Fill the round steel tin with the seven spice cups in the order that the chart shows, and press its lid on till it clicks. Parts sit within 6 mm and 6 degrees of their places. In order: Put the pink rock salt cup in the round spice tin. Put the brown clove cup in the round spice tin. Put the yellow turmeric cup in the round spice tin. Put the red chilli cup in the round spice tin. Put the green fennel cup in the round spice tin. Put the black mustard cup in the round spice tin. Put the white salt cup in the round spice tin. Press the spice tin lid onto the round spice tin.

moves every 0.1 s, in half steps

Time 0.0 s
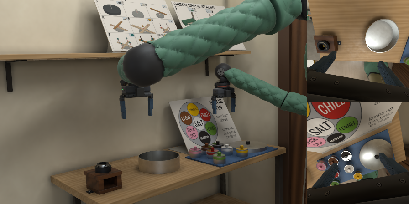C506 R590570719500600500589500546110e693561661 L481556615500600500589500546110e496500489

R504496499 L504496499
B499501500
B498505501
B496510501
B494516501
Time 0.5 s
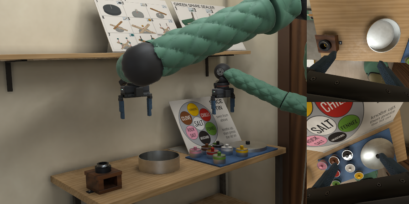C506 R588570717500600500588500547110e691561659 L479556612500600500589500546110e494500486

B492521502
B490525502
R502498498 B489529503
B487534504
R504498501 B485538504
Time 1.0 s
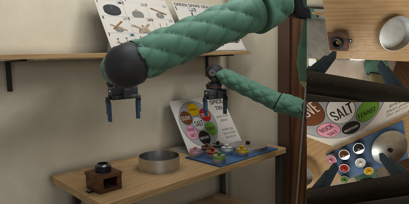C506 R575570703500600500588500548110e680561648 L467556597500600500588500547110e485500473

B484541504
B483543504
B482545504
B481548505
B481549505
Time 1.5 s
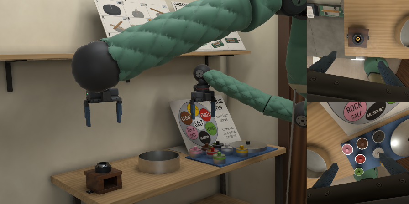C506 R556570682500600500587500549110e662561629 L450556575501600500587500549110e470500451

B482548505
B481548505
B482546505
B482546505
B483544504
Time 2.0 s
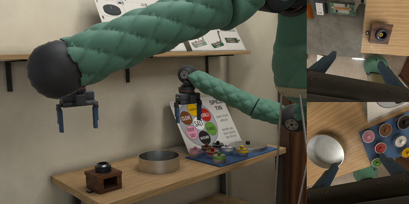C506 R536570660500600500586500550110e643561608 L432556551501600500586500550110e454500427

B484541504
B485538504
B486534503
L504496499 B488530503
B490526503
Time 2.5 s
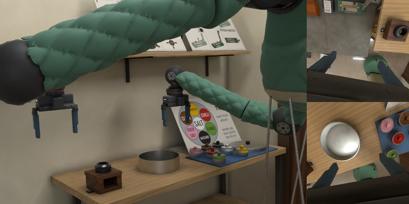C506 R521570643500600500586500552110e629561592 L419556532501600500586499551110e442501409

B492521502
B494517501
B496511501
B498506501
hold
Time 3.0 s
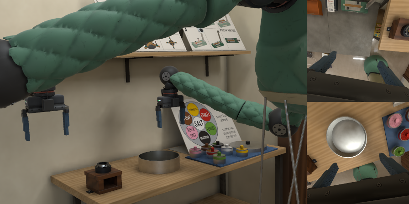C506 R516570637500600500585500552110e623561586 L414556526501600500586499552110e437501402

hold
hold
hold
hold
R510504510500498500460
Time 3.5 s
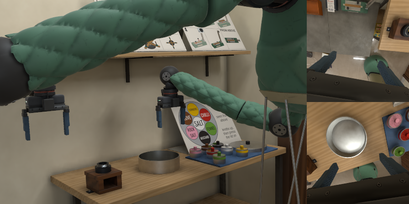C506 R516570637500600500585500552110e623561585 L414556526501600500586500552110e437500401

R524514528500496500460 L504496499
R541526549500496500460
R553534565500496500460
R559540575500494502460 L504496499
R562542579500494502474
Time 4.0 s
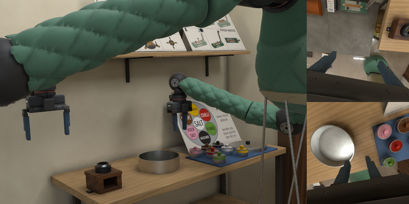C506 R528579653500600500583500556034e632560590 L415556526500600500586500552110e437500401

R559542575500496500500
R559542575500496500500
R561546575502496500500
R556548570502494502500
R547552558
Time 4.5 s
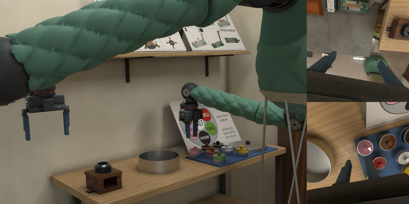C506 R543592672500600500580500560034e642558596 L414556526501600500586500552110e437500401

R533550542500496500500
R521540522500494500500
R508526509
R504512499
hold
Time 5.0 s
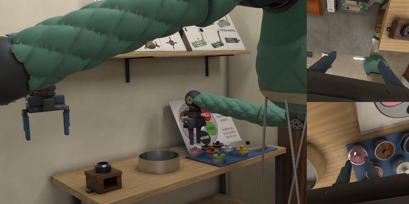C506 R546601677500600500578500562034e645557597 L414556526501600500586500552110e437500401

hold
R502498500
R502498500500498500500
hold
R502502500
R502514500
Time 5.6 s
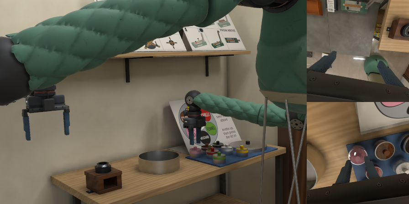C506 R546601677500600500578500563034e645557597 L414556526501600500586500552110e437500401

R502520500
R502520500
R502516500
R504512499
R504504501
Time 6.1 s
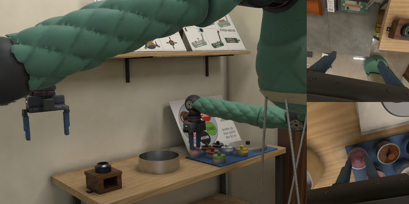C506 R546606677500600500578500563034e644558596 L414556526501600500586500552110e437500401

hold
R502496500
R502498498500500502466
hold
hold
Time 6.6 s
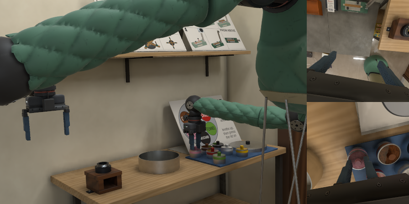C506 R546607677500600500578500563020e644558596 L414556526501600500586500552110e437500401

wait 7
R504494499
hold
R504494499
hold
hold
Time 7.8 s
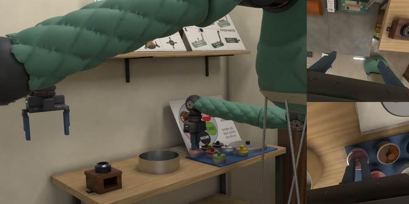C506 R546606677500600500578500563015e645558596 L414556526501600500586500552110e437500401

R502480500
R502460498
R502434498
R499418494
R481416477
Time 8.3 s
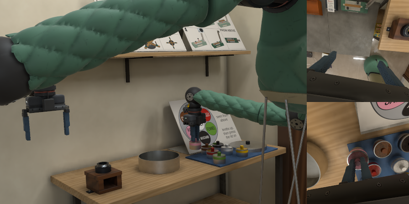C506 R546594677499600500578500563015e645557598 L414556526501600500586500552110e437500401

R460430455
R440458439
R430482431
R429496427
R429496427500500500500
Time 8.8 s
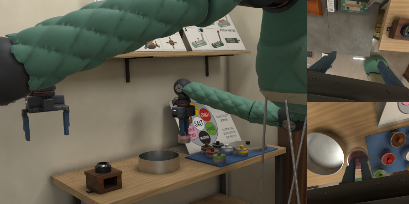C506 R530585661500600500578500563015e635558594 L414556526501600500586500552110e437500401

R429496425
R429496425e438498478
R429498427
R427498427
R429498427
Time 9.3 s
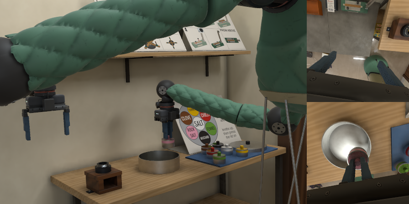C506 R510585642500600500578500563015e621559587 L414556526501600500586500552110e437500401

R435500432
R445508442
R458514456
R479518476
R494516489
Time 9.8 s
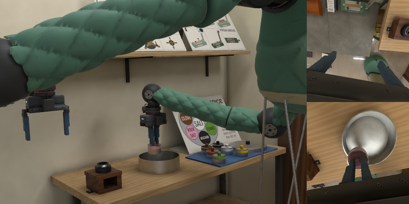C506 R497588629500600500578500563015e611560580 L414556526501600500586500552110e437500401

R502510498
hold
hold
hold
R502508498
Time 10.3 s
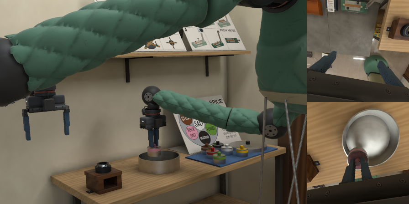C506 R496590629500600500578500563015e611560580 L414556526501600500586500552110e437500401

R503520497
R503532497
R502534500
R502540498
R501538496
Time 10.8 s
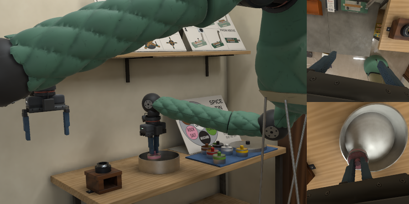C506 R496599628500600500578500563015e612562578 L414556526501600500586500552110e437500401

R501534496
R501530496
R501520496
R503512497
hold
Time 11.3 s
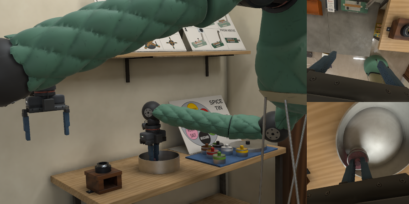C506 R496607628500600500578500563015e612563576 L414556526501600500586500552110e437500401

R504500499
hold
hold
R502496500500500500510
hold
hold
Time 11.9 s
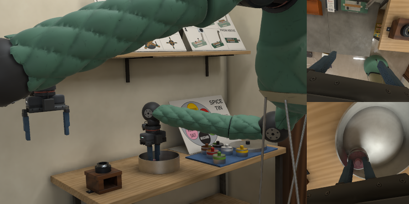C506 R496608628500600500578500563025e612563576 L414556526501600500586500552110e437500401

hold
R504488499
R504472499
R509452506
R520436516
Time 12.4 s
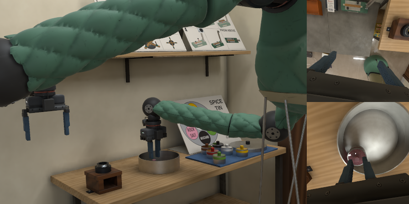C506 R497601629500600500578500563025e612562577 L414556526501600500586500552110e437500401

R538440535500500500509e511484534
R561466555
R578490569
R580498571
R578496571
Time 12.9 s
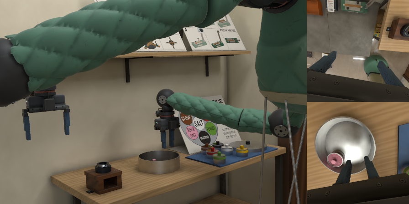C506 R514595645500600500578500563034e623562585 L415556526501600500586500552110e437501401

R578496571
R578496569
R581498573
R578498569
R581498573
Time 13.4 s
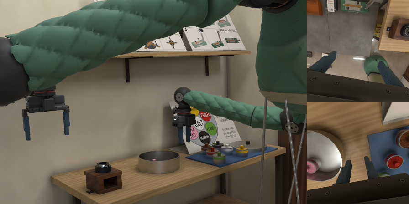C506 R534595663500600500578500563034e637560592 L414556526501600500586500552110e437500401

R581496573
R578496571
R578498571
R578500569
R572504562
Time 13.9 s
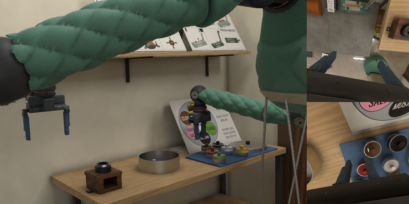C506 R555595682500600500578500563034e649556599 L414556526501600500586500552110e437500401

R560514553
R542520536
R522522518
R509516504
hold
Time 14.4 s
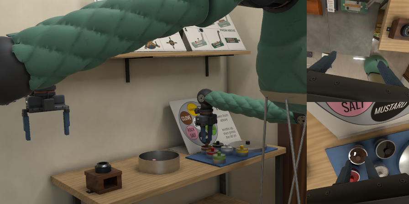C506 R562601689500600500578500563034e654555601 L414556526501600500586500552110e437500401

hold
hold
R502508500
R502520500
R500524500
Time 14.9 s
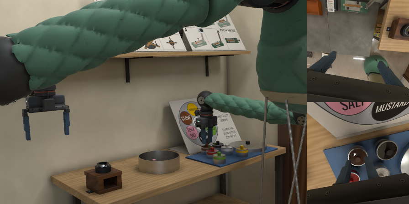C506 R562604689500600500578500563034e654555601 L414556526501600500586500552110e437500401

R500518502
R502512500
R504508499
hold
R502498500
R502498500500500500466
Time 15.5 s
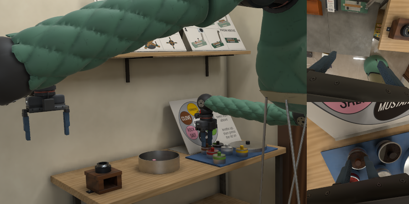C506 R562607689500600500578500563034e653556600 L414556526501600500586500552110e437500401

hold
hold
hold
hold
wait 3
R502478500
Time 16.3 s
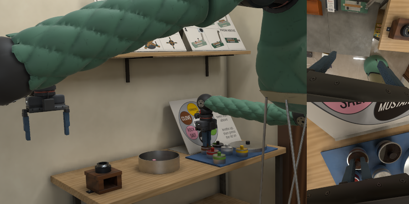C506 R562607689501600500578500563015e653555600 L414556526501600500586500552110e437500401

R502456498
R500426498e496480521
R494412491e490478522
R468418476
R440438458
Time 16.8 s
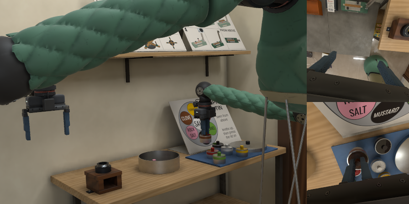C506 R559590687500600500578500563015e653553603 L415556526500600500586500552110e437500401

R419466444500500500500
R411488437
R409498436
R411496437
R413496437
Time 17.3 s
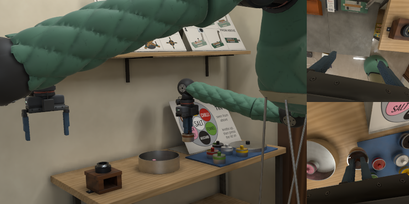C506 R535586672500600500578500563015e637554599 L414556526501600500586500552110e437500401

R411496437
R411496437
R409496436
R411498435
R409496436
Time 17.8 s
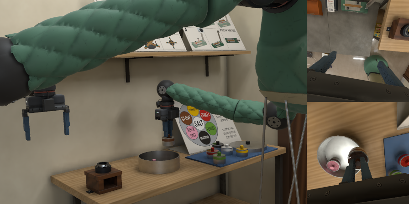C506 R513586657500600500578500563015e619554592 L414556526501600500586500552110e437500401

R413498439
R413500439
R430506449
R447514460
R470520476
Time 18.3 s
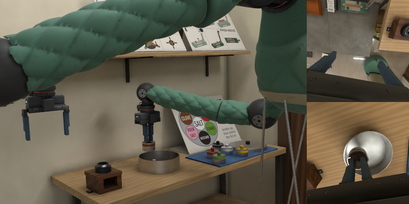C506 R489588641501600500578499563015e603552586 L414556526501600500586500552110e437500401

R488518490
R499510496
hold
hold
R502496500
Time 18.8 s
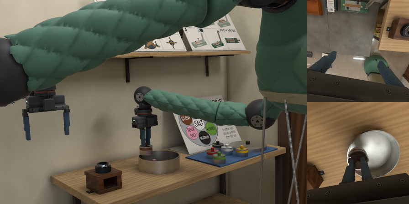C506 R487591640500600500578500563015e601552585 L414556526501600500586500552110e437500401

R502498500
R502508500
R502518502e487488505
R502528500e486488503
R500532500
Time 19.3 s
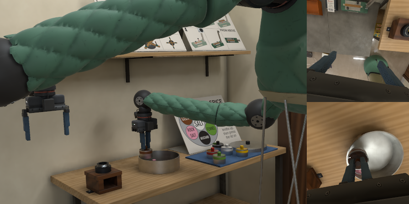C506 R487597640500600500578500563015e602552585 L414556526501600500586500552110e437500401

R500538498
R502536498
R503536497
R503530497
R504520499
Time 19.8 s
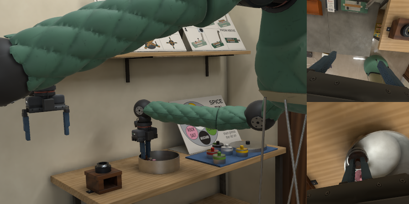C506 R487607640500600500578500563015e601553583 L414556526501600500586500552110e437500401

R502512500
hold
R504498499
R504498499
hold
R504498499500500500510
hold
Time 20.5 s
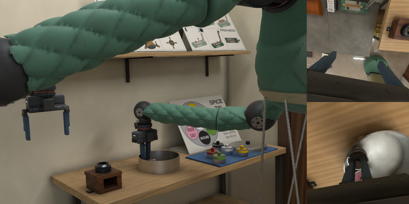C506 R487608640500600500578500563015e601553582 L414556526501600500586500552110e437500401

hold
R502496500
R502492500
R502478500
R506460499
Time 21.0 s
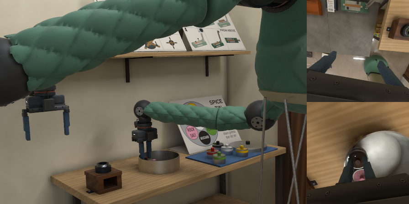C506 R487606640500600500578500563025e601553583 L414556526501600500586500552110e437500401

R521442504
R543434511500500500509
R574454521
R596482527
R609498532
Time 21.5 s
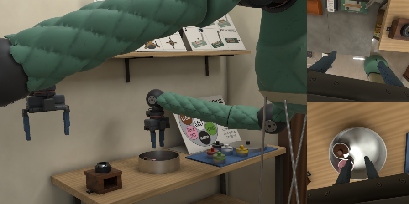C506 R503595644500600501578500563034e613557586 L415556526501600500586500552110e437500401

R609498532
R609498532
R607498533e576510519
R609498530
R609498532
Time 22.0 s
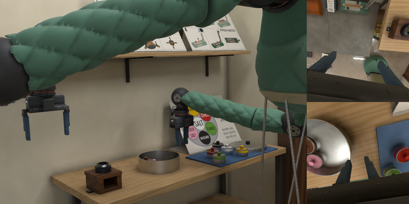C506 R531595653500600501578500563034e637562589 L414556526501600500586500552110e437500401

R609498530
R609498532
R605498531
R607498533
R609498532
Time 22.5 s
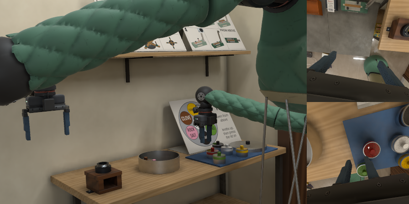C506 R560595661500600500578500563034e660564589 L414556526501600500586500552110e437500401

R609498530
R609498532
R607500531
R607498533
R607502531
